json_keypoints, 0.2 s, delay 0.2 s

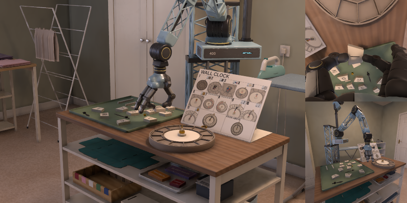R 598 -408 104, 0 -4 -100, 35 -94 4, 36, tips 0 -32 158, 30 106 171, 0 27 160, -30 106 171. Base. Camera 2712 -591 708, -96 7 -26, 7 100 0
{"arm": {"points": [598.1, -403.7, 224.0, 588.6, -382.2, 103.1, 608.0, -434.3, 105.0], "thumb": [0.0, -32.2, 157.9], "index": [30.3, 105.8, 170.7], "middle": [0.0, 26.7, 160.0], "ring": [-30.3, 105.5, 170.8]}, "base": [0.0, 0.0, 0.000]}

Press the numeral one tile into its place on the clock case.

{"arm": {"points": [687.3, -324.7, 230.5, 682.2, -309.8, 109.8, 693.7, -348.8, 111.4], "thumb": [0.0, -29.1, 156.8], "index": [30.3, 105.4, 170.9], "middle": [0.0, 21.9, 158.1], "ring": [-30.3, 105.4, 170.9]}}
